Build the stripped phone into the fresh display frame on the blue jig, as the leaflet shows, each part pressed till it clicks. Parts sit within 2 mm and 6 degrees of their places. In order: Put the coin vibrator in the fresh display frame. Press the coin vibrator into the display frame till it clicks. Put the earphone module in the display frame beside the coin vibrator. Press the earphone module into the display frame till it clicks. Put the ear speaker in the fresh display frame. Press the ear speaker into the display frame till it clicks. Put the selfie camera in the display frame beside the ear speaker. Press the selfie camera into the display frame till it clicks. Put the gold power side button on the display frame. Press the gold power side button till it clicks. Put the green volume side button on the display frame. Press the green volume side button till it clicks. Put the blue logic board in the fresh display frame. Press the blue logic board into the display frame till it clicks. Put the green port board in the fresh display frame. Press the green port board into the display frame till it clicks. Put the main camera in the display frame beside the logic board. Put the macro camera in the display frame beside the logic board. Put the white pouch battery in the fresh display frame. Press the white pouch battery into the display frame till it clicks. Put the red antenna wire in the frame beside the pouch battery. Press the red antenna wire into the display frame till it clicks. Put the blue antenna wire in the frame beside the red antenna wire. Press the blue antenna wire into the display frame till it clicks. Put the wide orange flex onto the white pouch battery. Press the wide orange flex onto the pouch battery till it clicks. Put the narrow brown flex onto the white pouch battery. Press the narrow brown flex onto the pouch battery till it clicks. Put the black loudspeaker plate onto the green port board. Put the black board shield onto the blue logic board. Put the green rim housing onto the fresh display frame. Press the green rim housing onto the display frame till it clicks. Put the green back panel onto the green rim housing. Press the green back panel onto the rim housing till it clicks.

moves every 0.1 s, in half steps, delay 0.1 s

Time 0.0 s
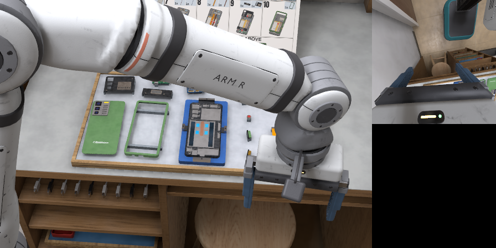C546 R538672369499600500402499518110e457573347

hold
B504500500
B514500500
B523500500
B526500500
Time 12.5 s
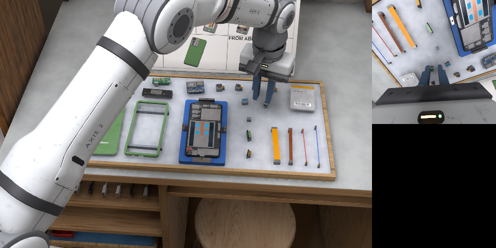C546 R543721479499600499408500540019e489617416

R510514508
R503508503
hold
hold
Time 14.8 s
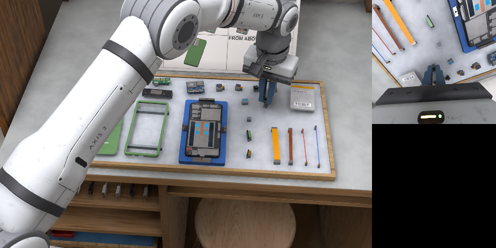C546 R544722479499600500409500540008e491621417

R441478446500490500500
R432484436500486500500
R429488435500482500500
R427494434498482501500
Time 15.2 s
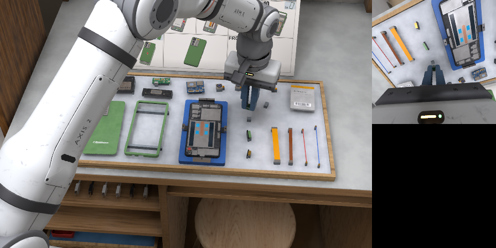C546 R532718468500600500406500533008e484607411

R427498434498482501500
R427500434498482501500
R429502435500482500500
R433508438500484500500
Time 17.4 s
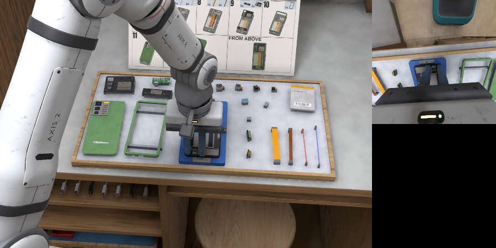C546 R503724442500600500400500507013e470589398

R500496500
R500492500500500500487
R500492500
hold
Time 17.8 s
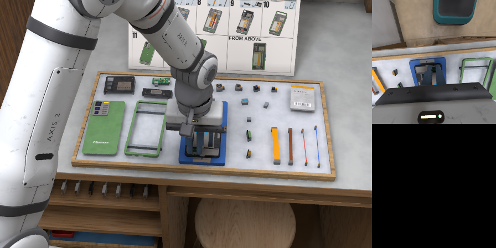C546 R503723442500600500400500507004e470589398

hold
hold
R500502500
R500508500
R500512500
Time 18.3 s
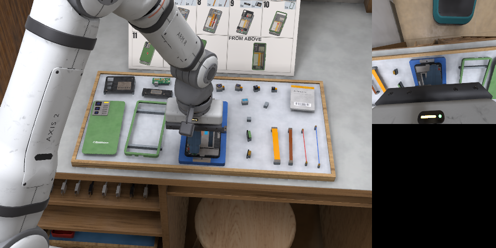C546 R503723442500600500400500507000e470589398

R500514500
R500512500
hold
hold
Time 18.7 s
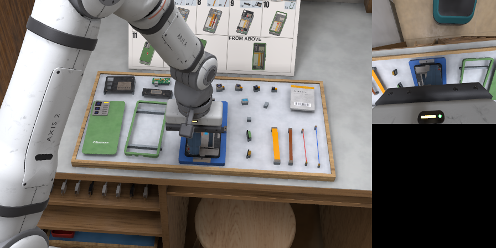C546 R503724442500600500400500507000e470589399

R500500500
R501486502498500501525
R511476515500498500500
R523470531500496500500
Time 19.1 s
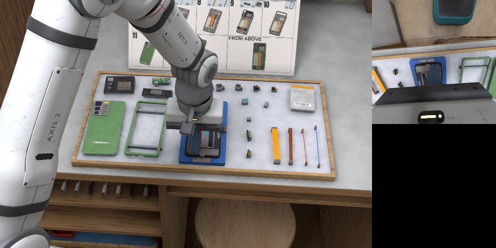C546 R504722443500600499400500507002e470589398

R539476553500494500500
R552484571500492500500
R560492580500488500500
R561496582500486500500
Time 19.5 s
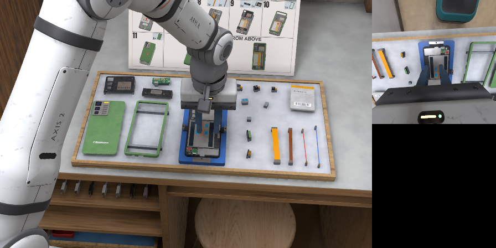C546 R512718454500600499400500502025e472591401

R561500582500486500500
R561504582502486499500
R557508578502488499500
R552512571502488499500
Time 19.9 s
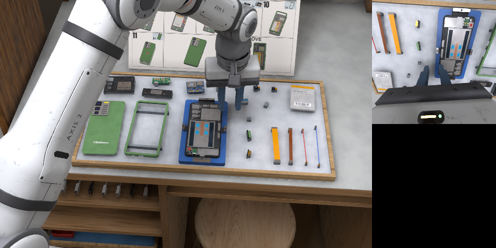C546 R525719471500600499400499492025e479602410

R541516558500490500500
R532518543500492500500
R520518526
R509512511502496499500
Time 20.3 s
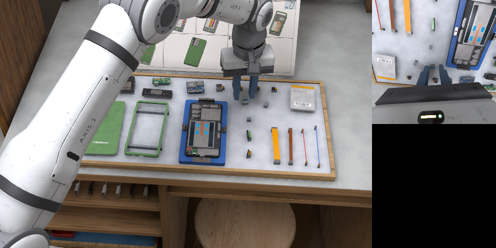C546 R533722482499600499401499486025e484614418

R502506504
hold
R500500500
hold
R500502500
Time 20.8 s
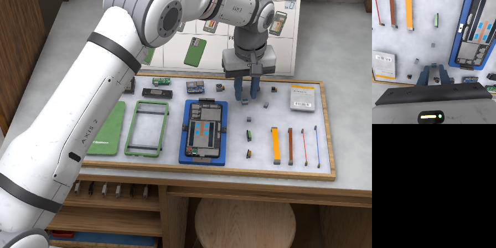C546 R533723483499600500401499484025e485616419

R500508500
R500514500500502500500
R499514498
R499510498
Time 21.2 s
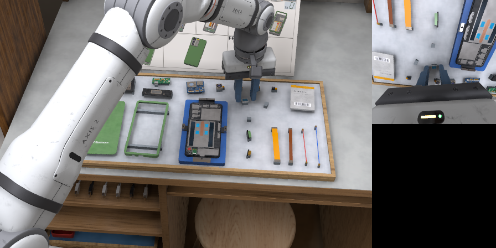C546 R533725483499600500401499485025e485617419

hold
hold
R500500500500500500475
hold
hold
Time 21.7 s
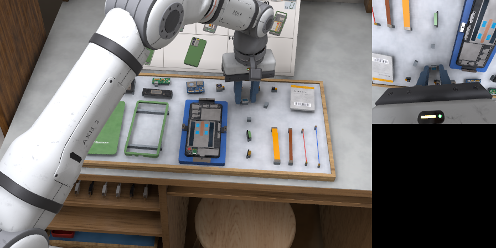C546 R533726483499600500401499485025e486618420

hold
hold
hold
R500498500
R500490500
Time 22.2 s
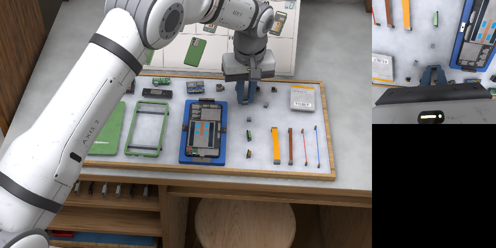C546 R533726483499600500401499485014e486618420

R497482499
R484476494500504500500
R466474489500510500500
R442478484500518500500
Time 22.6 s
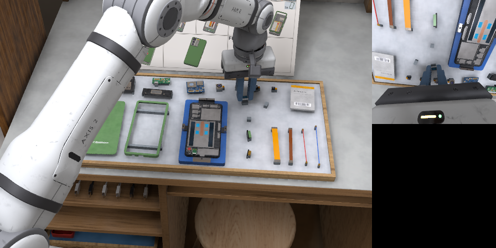C546 R532723483499600500401499486014e485616419

R427488478500522500500
R429500479500520500500
R444508483498518501500
R467512491498514501500
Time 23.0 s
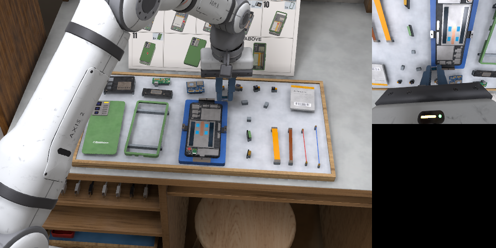C546 R519721479500600500400500500014e477606416

R485512496500510500500
R495508498
hold
hold
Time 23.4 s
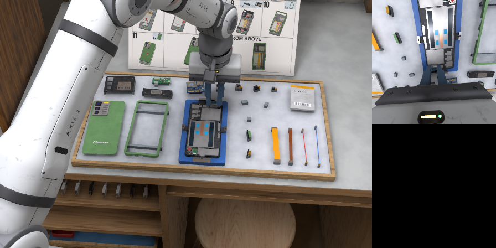C546 R515723477500600499400500507014e475605416

hold
R500502500
R500508500
R500510500
R500508500500500500510
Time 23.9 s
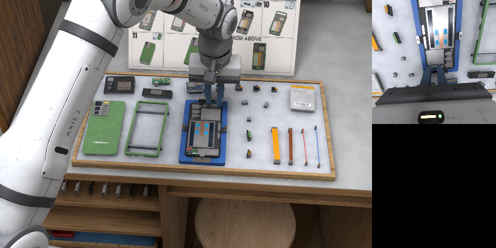C546 R515724478500600500400500507014e476606416

R500502500500500500505
hold
hold
hold
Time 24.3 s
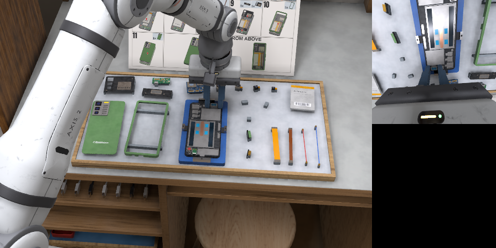C546 R515725478500600499400500507019e476606417

R499494498
R500490500500500500481
R500490500
hold
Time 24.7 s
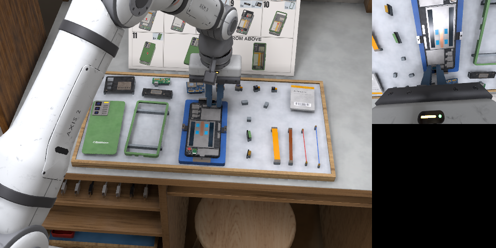C546 R515723478500600500400500507005e476606416

hold
hold
R502504499
R500508500
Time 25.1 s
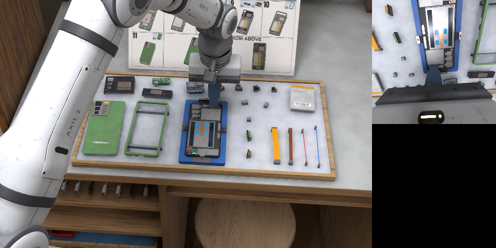C546 R515723478500600499400500507000e475606416

R500512500
R500514500
hold
hold
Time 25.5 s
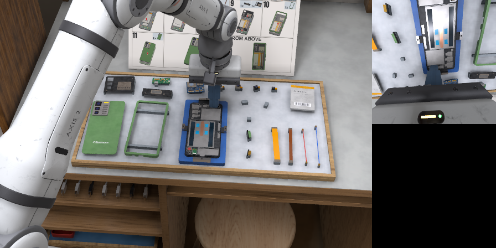C546 R515724478500600500400500507000e476606417

hold
R500500500
R503486501500498500518
R508478503500490500500
R519474507500480500500
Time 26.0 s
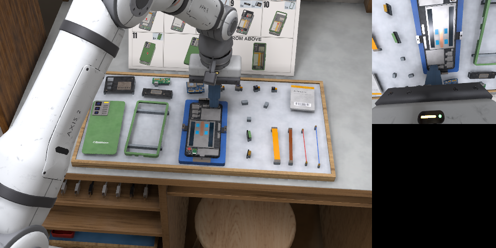C546 R515724478500600499400500507000e476606416

R533482514500468500500
R544488520500458500500
R551492521500448500500
R554494522500440500500
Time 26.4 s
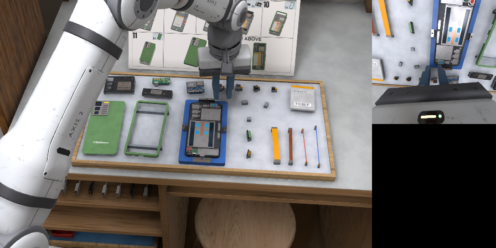C546 R521720480500600500401500486018e478608416

R555496524500436500500
R552498523500434500500
R552500523500432500500
R552502523500432500500
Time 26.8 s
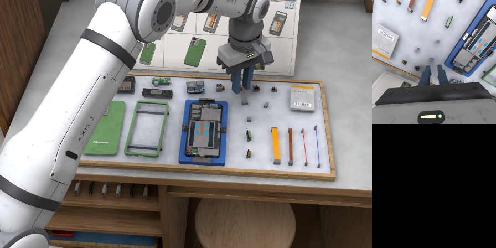C546 R532719485499600499417499445018e484615419

R555504524500432500500
R554506522502434499500
R551510521502438499500
R544512520500444500500
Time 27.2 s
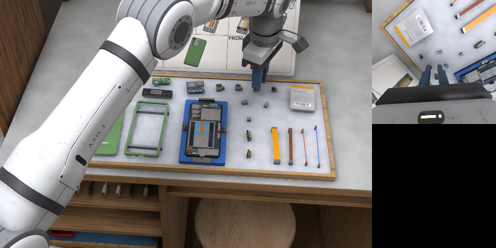C546 R543719490499600499452499412018e490626422

R535514515500452500500
R526514510502462499500
R515512504502474499500
R506508504500484500500
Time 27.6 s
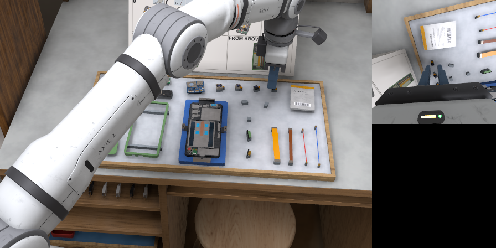C546 R550722493499600499485499401018e494636424

R501504502500492500500
hold
R500498500
hold
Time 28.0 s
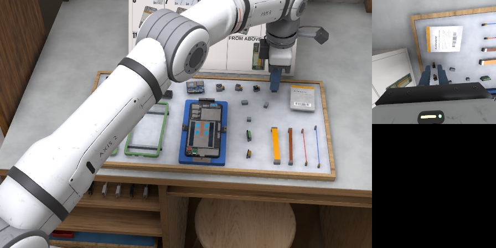C546 R551723494499600500493499400018e495638424

R500502500
R500508500
R499514498499498498500
R500514500
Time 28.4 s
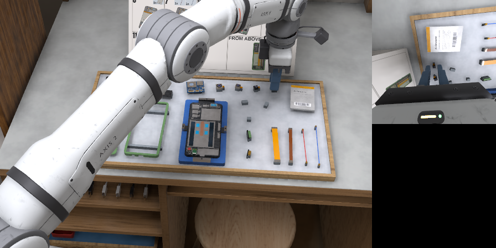C546 R551724494499600500493500400018e495639425

R498508501
R500504500
hold
R500500500500500500482
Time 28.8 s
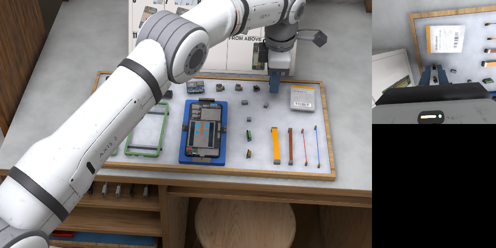C546 R551726494500600499493499400018e495640425

hold
hold
hold
hold
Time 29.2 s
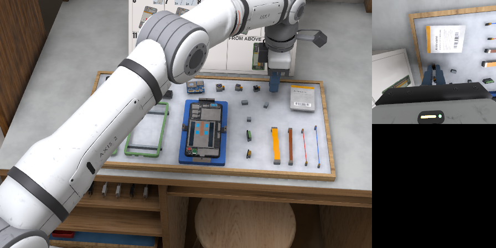C546 R551726494500600499493499400007e495640425

hold
R499498498
R499492498
R497484499
R484474494
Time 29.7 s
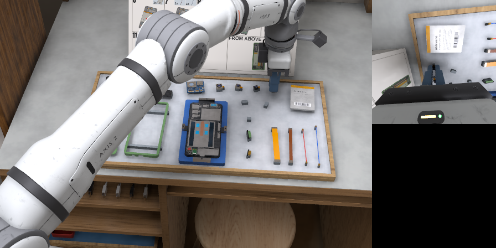C546 R551726494500600499493499400007e495639425

R462468484
R433470473
R410478466
R395488462
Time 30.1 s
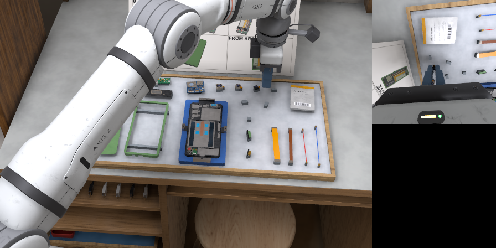C546 R544720491500600499493499400007e490627422

R394494460
R400502462
R407508465499502503500
R423512471
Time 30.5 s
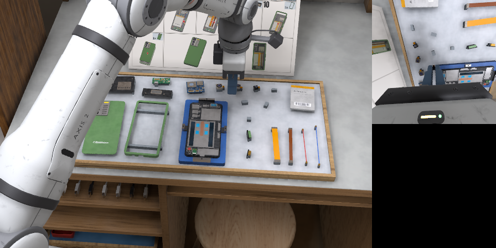C546 R523719483500600500493500400007e479610418

R442514478
R466514487500500500500
R483514492
R495508498
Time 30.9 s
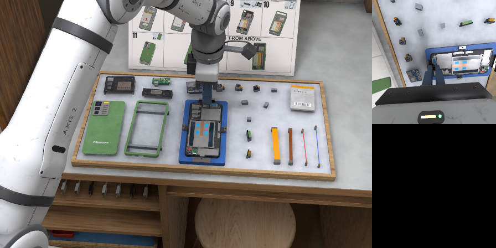C546 R510722478500600499493499400007e473604416

hold
hold
hold
R500504500
R500510500
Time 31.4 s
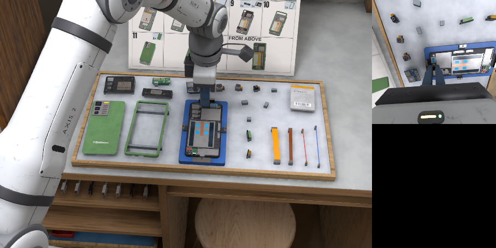C546 R510723478500600499493499400007e473604416

R500510500
R500506500500500500510
R499502498500500500505
hold
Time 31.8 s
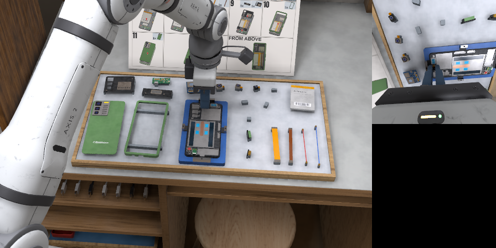C546 R510725478500600499493499400007e473605417

R500500500
hold
R500494500
R500488500500500500488
hold
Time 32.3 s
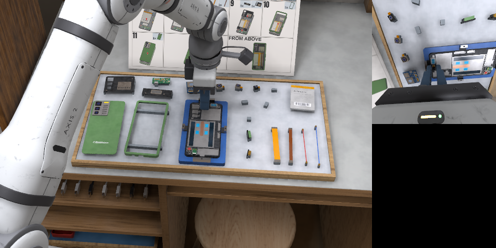C546 R509724478500600499493499400012e473605417

hold
R500500500
hold
R500502500
R500506500
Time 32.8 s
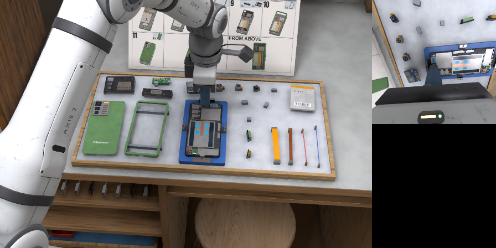C546 R509723478500600499493499400000e473604416

R500510500
R500510500
R499510498
hold
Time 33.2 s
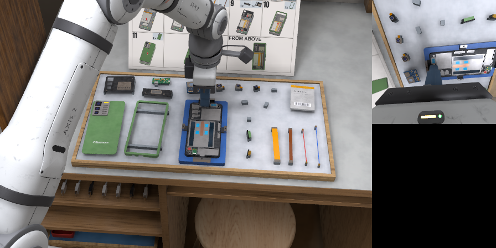C546 R510724478500600499493499400000e473605417

hold
R500498500
R500486500500502500518
R504478494500510500500
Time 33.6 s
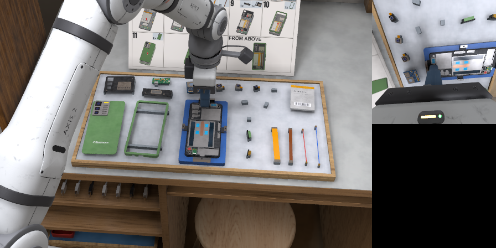C546 R510724478500600499493499400000e473605417

R510478483500520500500
R519482469500530500500
R525486463500540500500
R528490455500552500500
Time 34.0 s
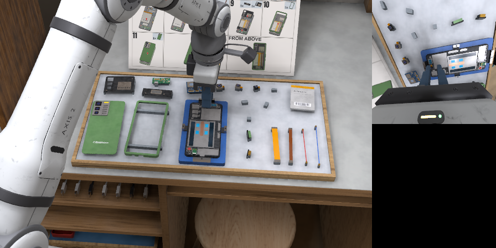C546 R511720475500600499480499402018e473602414

R530492454500558500500
R529496452500562500500
R530498454500564500500
R530498454500566500500
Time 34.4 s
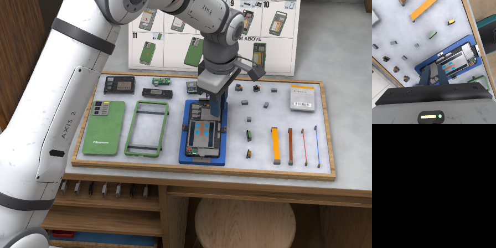C546 R517719466500600500444500417018e476599408

R530498454500566500500
R527502453500566500500
R529504452498566501500
R530504454498564501500
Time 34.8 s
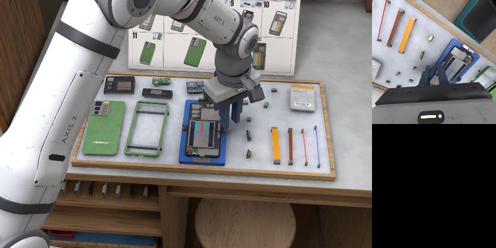C546 R523719456500600500412500452018e479597403

R531504456500564500500
R527508457500560500500
R523512459500554500500
R519514469500544500500
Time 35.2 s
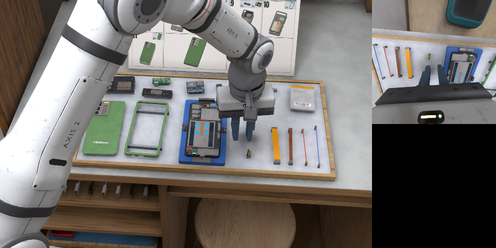C546 R529720447499600500400499495018e482596399

R514514478499536498500
R508512488499526498500
R504508494500516500500
R501504497500508500500
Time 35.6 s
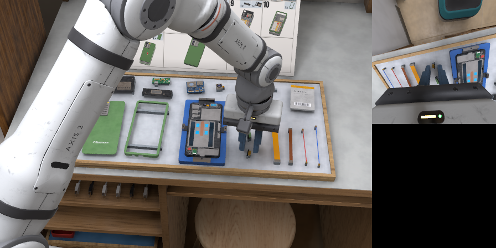C546 R532723442500600500402500522018e484597398

hold
hold
hold
R500508500
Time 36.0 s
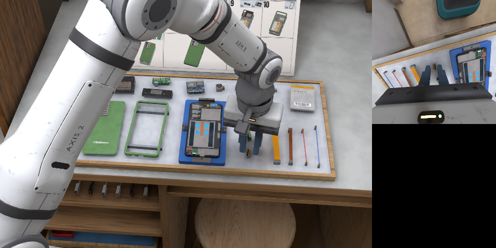C546 R533723442500600500403500526018e485597398

R500516500500498500500
R500516500
R500510500
hold
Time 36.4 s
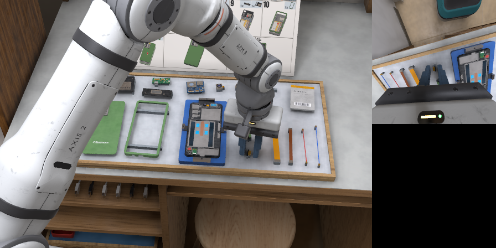C546 R533726442500600500403500525018e486598399

hold
R500500500500500500482
hold
hold
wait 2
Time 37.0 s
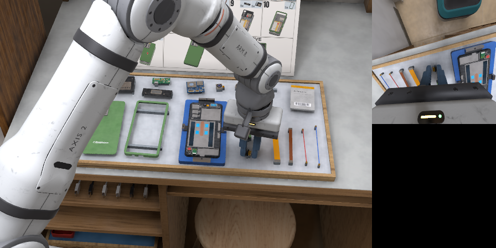C546 R533726442500600500403500525009e486598399

hold
R500498500
R500492500
R496484502
